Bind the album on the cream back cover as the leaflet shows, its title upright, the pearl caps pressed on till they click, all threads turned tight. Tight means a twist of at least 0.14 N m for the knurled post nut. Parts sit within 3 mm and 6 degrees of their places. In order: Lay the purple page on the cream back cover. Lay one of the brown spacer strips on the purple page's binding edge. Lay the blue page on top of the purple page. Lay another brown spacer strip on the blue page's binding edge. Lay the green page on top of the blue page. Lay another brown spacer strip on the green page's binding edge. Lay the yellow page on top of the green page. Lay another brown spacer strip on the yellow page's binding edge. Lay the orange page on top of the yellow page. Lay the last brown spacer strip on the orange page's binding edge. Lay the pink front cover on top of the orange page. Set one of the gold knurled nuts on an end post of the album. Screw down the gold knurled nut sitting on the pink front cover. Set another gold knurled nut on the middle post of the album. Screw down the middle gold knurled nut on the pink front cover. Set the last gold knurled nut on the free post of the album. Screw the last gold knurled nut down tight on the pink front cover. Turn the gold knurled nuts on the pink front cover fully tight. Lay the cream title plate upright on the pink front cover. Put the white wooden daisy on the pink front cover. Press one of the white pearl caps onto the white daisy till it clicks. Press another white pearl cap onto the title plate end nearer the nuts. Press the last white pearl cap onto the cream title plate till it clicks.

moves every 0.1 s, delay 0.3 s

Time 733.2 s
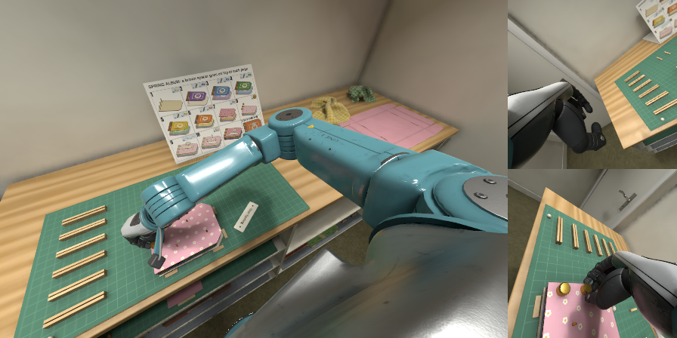C547 R441617292500600501401500516008t507535623i525560626m506557625e525561331 L378542223500600500560500420013t517473607i517433608m506456574e407521137 E463547

Rt507493501m501506500
Rt509492502i499502500m501505501
Rt509494502
R501501500t508495501
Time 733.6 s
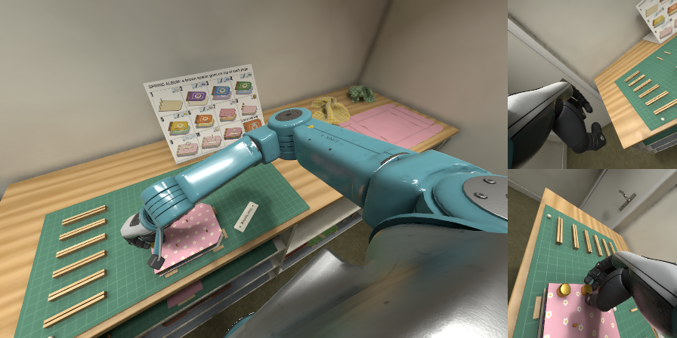C547 R441617292500600500401500516015t507533623i525564625m506561624e525561330 L378542223500600500560500420013t517473607i517433608m506456574e407521137 E463547

R501497500500497500500t506496501
R501492500500493500500t504497500
R501488498500484500500t499501500
R502488495500475500500t496503500
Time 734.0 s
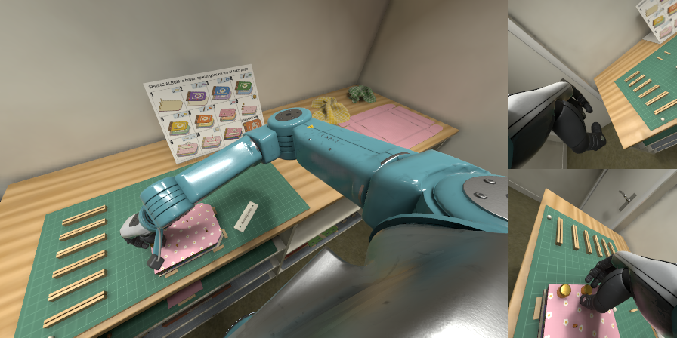C547 R441617292500600500401500516024t516527624i524566625m507566625e525561331 L378542223500600500560500420013t517473607i517433608m506456574e407521137 E463547

R504492493500469500500
R505497492499466500500
R505499490499465500500
R505499490500466500500
